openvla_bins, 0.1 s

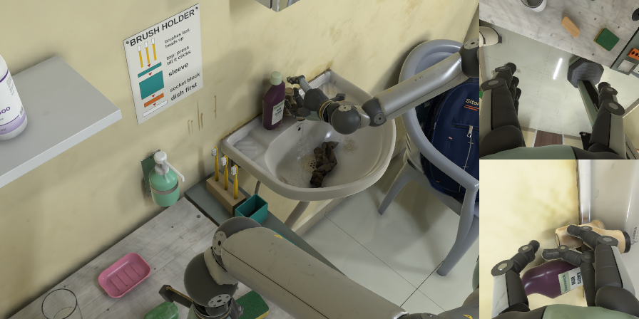R 157 -194 1602, -52 -39 76, 16 83 53, 8, tips 0 -42 145, 23 21 147, 0 -16 121, -23 22 147. L -43 322 942, -1 66 75, 53 -63 57, 126, tips 0 76 145, 23 -74 147, 0 -74 147, -23 -74 147. Base. Camera 1259, 1 -66 -75

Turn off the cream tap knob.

129 129 127 129 125 124 17 128 128 128 128 128 128 128 128 128 128 128 128 128 128 128 128 128 128 255 128 128 128 128 128 128 128 128 128 128 128 128 128 128 128
